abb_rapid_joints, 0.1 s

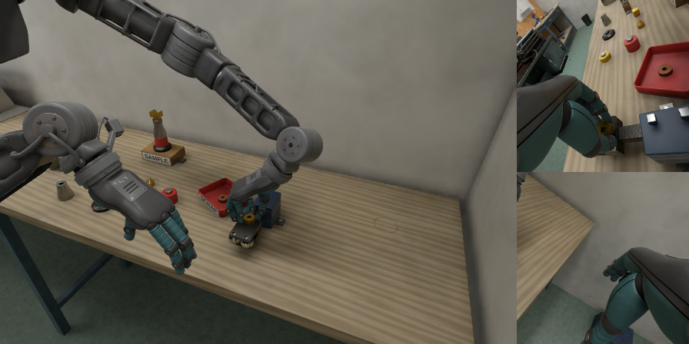R joints 9 5 -39 114 -14 -90 37, 459 -22 200, 0 0 -100, 100 0 0, 96, tips 15 -12 123, 21 106 124, 4 106 125, -13 107 122. L joints 54 25 -71 50 89 -97 -136, 504 223 77, 1 0 -100, 92 38 1, 21, tips 18 -30 124, 24 -64 124, 6 -67 126, -11 -44 55. Torso joints 579. Base. Camera 763 -308 597, -34 76 -56, 92 40 -1
T_ROB_R: MoveAbsJ [9.2,5.0,-39.2,114.5,-13.6,-89.5,37.4], vmax, fine, tool0;
T_ROB_R: g_MoveTo 96.0;
T_ROB_R: Set_thumb [14.9,-12.0,123.1];
T_ROB_R: Set_index [21.1,105.7,124.2];
T_ROB_R: Set_middle [3.9,106.3,125.3];
T_ROB_R: Set_ring [-12.6,106.7,121.6];
T_ROB_L: MoveAbsJ [53.9,24.9,-71.1,49.8,89.3,-97.0,-136.4], vmax, fine, tool0;
T_ROB_L: g_MoveTo 21.0;
T_ROB_L: Set_thumb [17.7,-29.6,124.1];
T_ROB_L: Set_index [24.0,-64.2,124.4];
T_ROB_L: Set_middle [5.6,-67.2,125.7];
T_ROB_L: Set_ring [-10.7,-43.7,55.4];
Set_torso [579.5];
Set_base [0.0,0.0,0.0];

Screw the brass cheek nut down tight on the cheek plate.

T_ROB_R: MoveAbsJ [9.2,5.0,-39.1,114.5,-13.5,-89.5,37.4], vmax, fine, tool0;
T_ROB_L: MoveAbsJ [55.5,22.3,-73.2,46.8,87.6,-99.7,-142.2], vmax, fine, tool0;
T_ROB_L: g_MoveTo 27.5;
T_ROB_L: Set_thumb [17.0,-26.0,124.0];
T_ROB_L: Set_index [23.9,-67.2,124.2];
T_ROB_L: Set_middle [5.6,-70.8,125.4];
T_ROB_L: Set_ring [-10.8,-43.7,55.4];
Set_base [-0.1,0.0,0.0];
